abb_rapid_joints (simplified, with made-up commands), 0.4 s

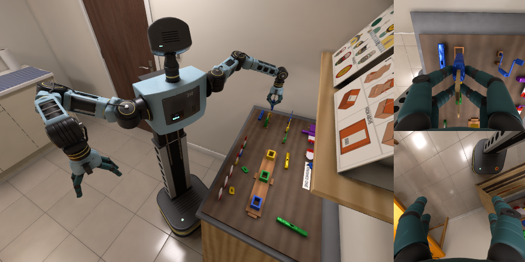R joints 63 135 -48 135 -61 92 98, 223 -429 1197, 0 0 -100, 0 100 0, 112, tips 19 -66 131, 19 66 131, -19 66 131, -19 -66 131. L joints 80 118 -100 74 -80 73 -21, 153 722 1004, 0 0 -100, 91 42 1, 14, tips 19 14 130, 19 -16 131, -19 -6 127, -19 6 127. Torso joints 809. Base. Camera 725 -353 1725, -62 43 -66, 60 80 -3
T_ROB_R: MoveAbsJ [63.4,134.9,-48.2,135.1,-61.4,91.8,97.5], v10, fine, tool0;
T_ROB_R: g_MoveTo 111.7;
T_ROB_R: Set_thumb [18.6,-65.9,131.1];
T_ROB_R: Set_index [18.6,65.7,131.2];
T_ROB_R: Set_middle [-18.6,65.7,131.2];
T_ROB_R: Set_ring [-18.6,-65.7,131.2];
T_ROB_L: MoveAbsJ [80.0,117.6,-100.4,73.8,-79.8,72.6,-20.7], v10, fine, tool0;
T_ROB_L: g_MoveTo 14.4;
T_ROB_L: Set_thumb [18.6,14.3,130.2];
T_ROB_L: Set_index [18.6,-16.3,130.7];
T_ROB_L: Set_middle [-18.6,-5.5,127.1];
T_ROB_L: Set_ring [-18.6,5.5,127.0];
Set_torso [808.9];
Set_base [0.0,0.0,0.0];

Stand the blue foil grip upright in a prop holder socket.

T_ROB_R: MoveAbsJ [63.4,134.8,-48.1,135.1,-61.4,91.8,97.5], v10, fine, tool0;
T_ROB_R: Set_thumb [18.6,-65.8,131.2];
T_ROB_L: MoveAbsJ [74.7,124.4,-82.1,92.4,-81.5,84.7,-6.7], v300, fine, tool0;
T_ROB_L: g_MoveTo 0.4;
T_ROB_L: Set_thumb [18.5,0.3,124.2];
T_ROB_L: Set_index [18.6,6.7,120.1];
T_ROB_L: Set_middle [-18.6,5.4,122.1];
T_ROB_L: Set_ring [-18.6,-5.5,122.0];
Set_base [-0.1,0.2,0.0];
